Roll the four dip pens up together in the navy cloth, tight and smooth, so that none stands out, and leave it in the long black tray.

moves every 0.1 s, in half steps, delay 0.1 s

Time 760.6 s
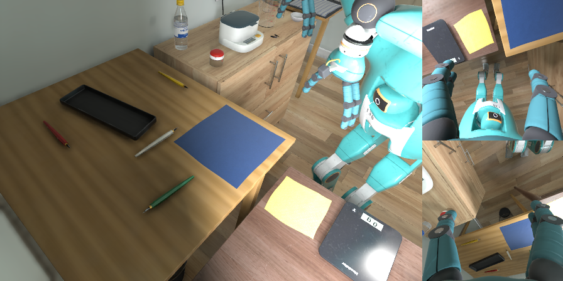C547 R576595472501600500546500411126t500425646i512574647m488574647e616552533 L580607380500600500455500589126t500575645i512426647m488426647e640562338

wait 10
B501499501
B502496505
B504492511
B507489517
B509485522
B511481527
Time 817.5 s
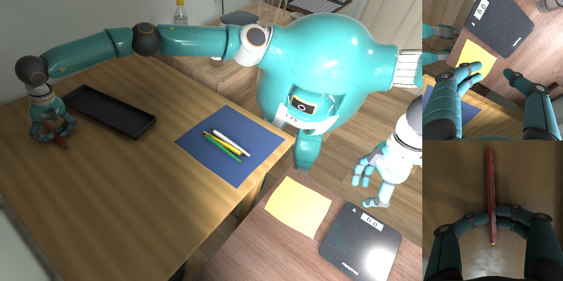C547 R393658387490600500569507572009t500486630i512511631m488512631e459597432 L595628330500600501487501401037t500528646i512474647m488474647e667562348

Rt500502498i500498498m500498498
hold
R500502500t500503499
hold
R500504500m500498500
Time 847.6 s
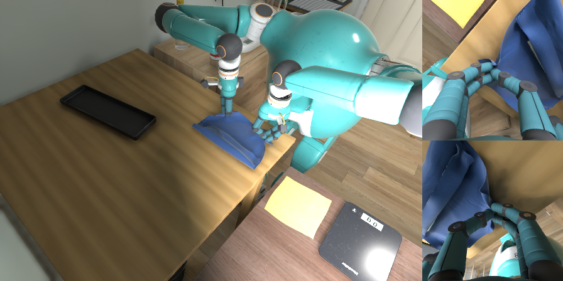C547 R524649419508600500494500600000t500494643i512506645m488506645e471599476 L552651393500600508400500493000t500505642i512492645m488494644e595569332

Lt500497499
hold
hold
R499498498501502496500 L499498498504498501500m500502500
R497492499501504489500 L499494496509498501500i500504499
R492486496500506481500 L497488492518496502500
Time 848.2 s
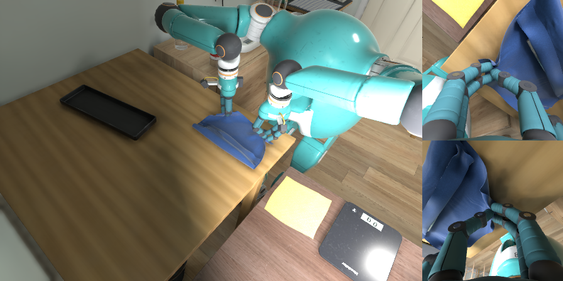C547 R524649419510600500495500600000t500494643i512506645m488506645e471599478 L552650392499600510400500492000t500505642i512492645m488494644e598569330

R492482494500508475500 L495482491527492504500t500496499
R489478493500512470500 L494476487530488502500
R486474490500514470500 L493474486530486502500
R483472489501516472500 L491474486528484501500t500496498i500505498m500502499
R483474489502518474500 L490474482526482502500
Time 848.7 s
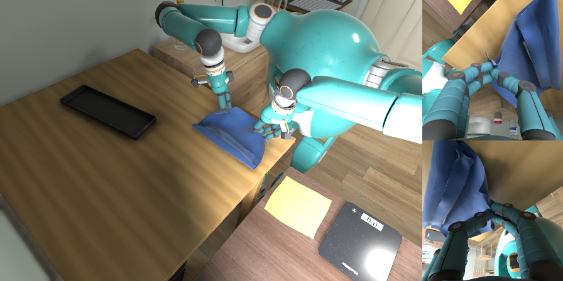C547 R522644417531595499504500600000t500494643i512506645m488506645e470600484 L551645390495595531401500484000t500504643i512492645m488495645e609574325

R483476487500520477500 L490476482524480502500
R485480486499524477500 L488478483522476503500t500496498
R485482486499526479500 L488482483520476502500
R483484487500526483500 L488484483518474502500
R483488487499524485500 L488486483516474503500
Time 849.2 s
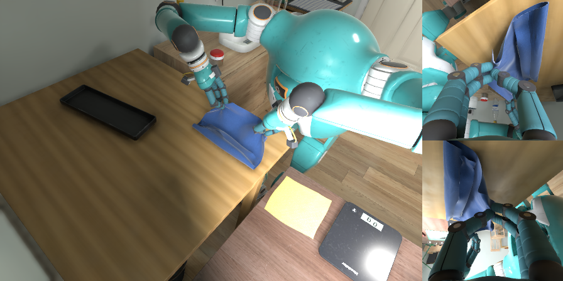C547 R518637413552585490525496597000t500494643i512506645m488506645e470602491 L547638386484585550407504463000t500504643i512492645m488495645e623578322

R485490486498526488500 L490488482511474502500
R485492488499528492500 L490492484509474501500e526496502
R485494488498528494500 L489496487507472502500e524494502
R485496488498528494500 L489496487507472502500e522496503
R487496487500528494500 L489496487507472502500
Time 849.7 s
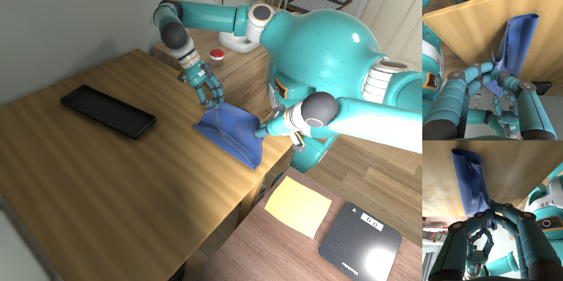C547 R514634409555580475548494587000t500494643i512506645m488505645e470602497 L544635382469580552419507441000t500504643i512492645m488495645e630578322

R487496487501528496500 L488496485504472501500
R487496487501528497500 L488496485503472497500
R487500487504528499500 L487500487502472495500
R487502486506528500500 L487502487500472494500
R487502486506528500500 L487502486500472494500
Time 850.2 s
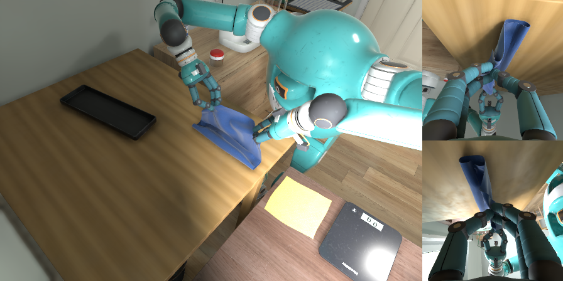C547 R511634406550579464567491573000t500494643i512506645m488505645e471600500 L541635378459579546435510424000t500504643i512492645m488495645e633577322

R488502485506528500500 L487502486500472494500
R488504485509528501500e500486494 L487504486501472491500
R486506484513528500500e499484485 L487506486500472487500
R486508484517526500500e498488475 L484508484499472484500
R486510484519526500500e498490469 L484510484500474481500
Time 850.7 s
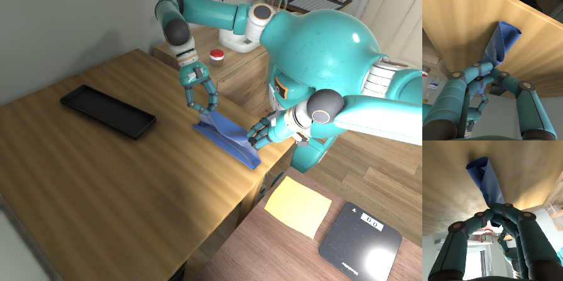C547 R507635401539583459585485550000t500494643i512506645m488505645e471597498 L537636373455583533461515409000t500504643i512492645m488495645e629574323

R485512482520526502500e498488465 L482510483502476480500
R485514482522524501500 L482514483503476478500
R487516479525520500500 L482516485504478473500
R487520479529518498500 L482520485505482471500
R487522481531516498500 L482522485505484471500
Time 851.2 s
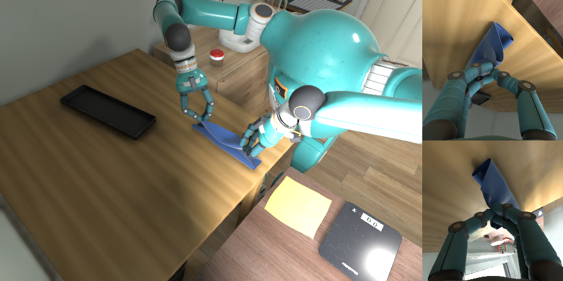C547 R503639396530591471594477526000t500494643i512506645m488505645e470595485 L532640369468591527485523404000t500504643i512492645m488495645e617572324

R490524484533514497500 L485524486506486468500e444498511
R491526486532510495500 L487526487508490468500
R492528488531506492500 L489526491511494471500
R495528491526504489500 L492530494513496476500
R497530497519502487500 L497530497515498482500
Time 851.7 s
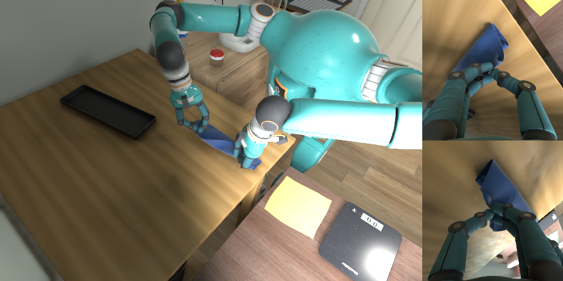C547 R500646393533594495594468509000t500494643i512506645m488505645e472597469 L529647366491594532503532405000t500504643i512492645m488495645e603575326

R498524501511502488500 L500522500513500489500
R501514502506500492500 L501514502509500497500
R501506502
R501502502499500498500
R500500500
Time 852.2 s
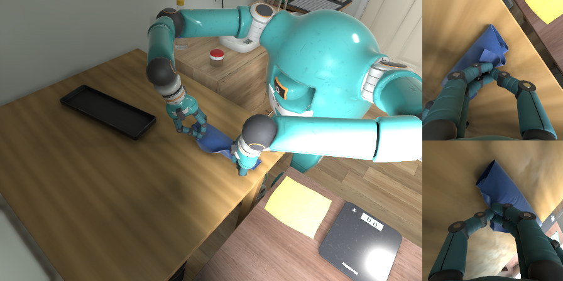C547 R500650393540592503591460506000t500494643i512506645m488505645e473600467 L529651366497592540506540409000t500504643i512492645m488495645e601578326

L500500500502500499500
hold
hold
hold
Rt500503499i500498499m500498499 Lt500498499i500504499m500501500
Rt500496500i500504500m500505500 L499500498t500506501i500497500m500494501
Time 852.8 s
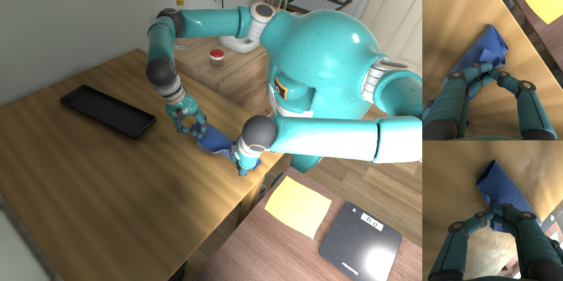C547 R500650393540591502591460506000t500494643i512506645m488505645e473600467 L529651366498591541506541409000t500504643i512492645m488495645e601579326

Rt500489502i500511501m500511501 Lt500513502i500491501m500488502
Rt500487502i500512501m500512501 Lt500515503i500489502m500487502
Li500492501
Ri500505501m500505501 Lt500505501
hold
